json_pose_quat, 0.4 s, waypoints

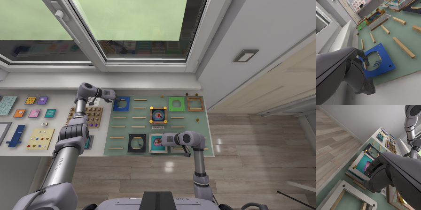R 235 -56 57, 0 4 -100, -2 100 4, 14, tips 15 31 124, 22 60 126, 5 60 126, -12 43 56, -28 40 51. L 548 346 38, 0 0 -100, -17 99 0, 21, tips 15 -22 108, 23 -71 110, 5 -44 74, -11 -40 66, -27 -38 59. Base. Head 0 69. Camera 216 0 814, 36 0 -93, 0 -100 0
{"right": {"position": [0.235, -0.056, 0.057], "rotation": [0.000, -0.011, 1.000, 0.020], "gripper": 0.014, "thumb": [0.015, 0.031, 0.124], "index": [0.022, 0.060, 0.126], "middle": [0.005, 0.060, 0.126], "ring": [-0.012, 0.043, 0.056], "little": [-0.028, 0.040, 0.051]}, "left": {"position": [0.548, 0.346, 0.038], "rotation": [0.002, 0.084, -0.996, 0.000], "gripper": 0.021, "thumb": [0.015, -0.022, 0.108], "index": [0.023, -0.071, 0.110], "middle": [0.005, -0.044, 0.074], "ring": [-0.011, -0.040, 0.066], "little": [-0.027, -0.038, 0.059]}, "base": [0.000, 0.000, 0.000], "head": [0.002, 1.198]}

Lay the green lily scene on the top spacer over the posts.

{"right": {"position": [0.269, -0.071, 0.091], "rotation": [0.001, -0.006, 1.000, 0.019], "gripper": 0.025, "thumb": [0.015, 0.026, 0.124], "index": [0.022, 0.067, 0.125], "middle": [0.005, 0.066, 0.125], "ring": [-0.012, 0.039, 0.064], "little": [-0.028, 0.039, 0.057]}, "left": {"rotation": [0.003, 0.085, -0.996, 0.000], "thumb": [0.015, -0.021, 0.108], "ring": [-0.012, -0.040, 0.065]}, "head": [-0.001, 1.198]}
